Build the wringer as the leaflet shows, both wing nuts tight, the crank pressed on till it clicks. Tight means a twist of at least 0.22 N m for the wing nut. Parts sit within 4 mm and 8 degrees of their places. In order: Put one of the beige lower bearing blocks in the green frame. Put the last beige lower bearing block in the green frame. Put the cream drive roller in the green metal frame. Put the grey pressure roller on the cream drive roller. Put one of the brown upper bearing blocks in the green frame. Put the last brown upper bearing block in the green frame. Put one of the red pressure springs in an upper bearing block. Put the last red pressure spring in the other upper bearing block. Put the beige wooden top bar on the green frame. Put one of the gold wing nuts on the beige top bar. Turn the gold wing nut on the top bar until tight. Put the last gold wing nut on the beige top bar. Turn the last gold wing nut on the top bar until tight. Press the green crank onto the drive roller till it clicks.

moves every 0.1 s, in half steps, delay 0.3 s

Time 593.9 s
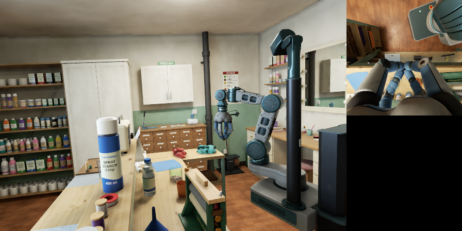C505 R575566553500600500444500417006t500488656i513500656m500513656r486500657e632516515

R501500503t499516490i486503492m497477485r517503490 B466498538
Rt499516490i486503492m497477485r517503490 B472498531
R501500504i486503492m497477485r518503490 B478499524
Rt499516491i486503492m497477485r518503490 B484499517
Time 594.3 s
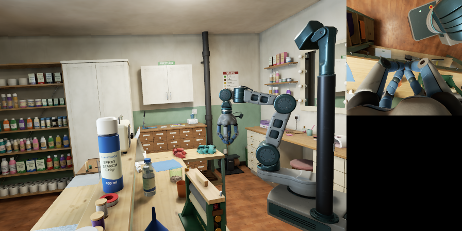C505 R574566524500600500458500409006t500488656i513500656m500513656r486500657e636516495

Rt499516491i486503493m497477485r517503490 B489499511
Rt499516491i486503493m497477485r517503490
Ri486503492m497477485r517503490
Rt499516490i486503492m497476484r517503490
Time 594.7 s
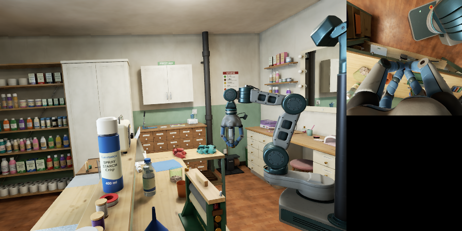C505 R576566511500600500465500406006t500488656i513500656m500513656r486500657e641516485

Rt499516491i486503492m497476485r517503490
Ri486503492m497477485r517503490
Ri486504492m497477485r517503490
Rt499516490i486504492m497477485r517503490
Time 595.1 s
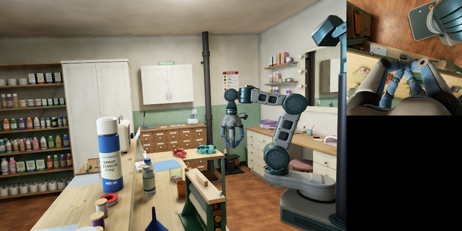C505 R576567511500600500465500406006t500488656i513500656m500513656r486500657e641516484

Rt499516490i486504492m497477485r517503490
Rt499516490i486504492m497477485r517503490
Ri486504492m497477485r517503490
Ri486504492m497477485r518503490
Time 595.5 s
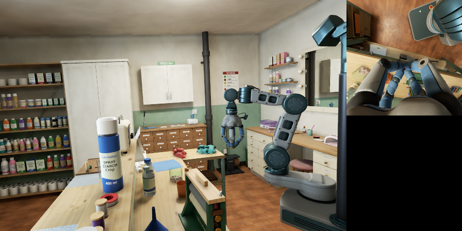C505 R576566511500600500465500406006t500488656i513500656m500513656r486500657e641516484

R496500499t499516491i486504492m497477485r518503490 B500500500
R487500494500498500500t499516491i486504492m497477485r517503490
R473500485500496500500i486504492m497477485r517504490
R453500470500492500500t499516490i486504492m497477485r517504490
R434502457500490500500t499516490i486504492m497477485r517504490
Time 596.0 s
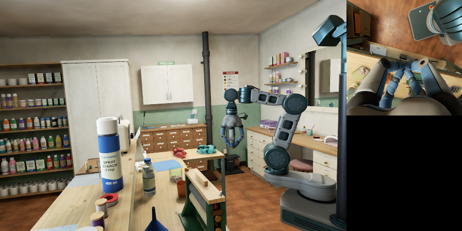C505 R576566511500600500465500406006t500488656i513500656m500513656r486500657e641515484

R420502444500488500500i486504492m497477485r517504490
R415502432500488500500i486504492m497477485r518504490
R416502423499488502500i486504492m497477485r518504490
R420504416499486502500i486504492m497477485r518504490
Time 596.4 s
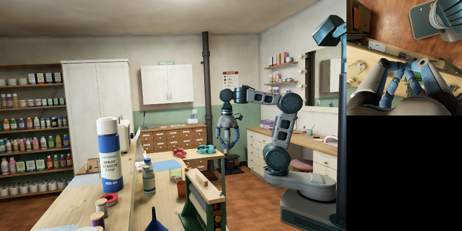C505 R567567505501600500470500405006t500488656i513500656m500513656r486500657e634514484

R428504413499486502500t499516491i486504493m497477485r517504490
R434502406499486502500t499516491i486504493m497477485r517504490
R442502403499486502500i486504492m497477485r518504490
R451502399499486502500i486504492m497477485r518504490
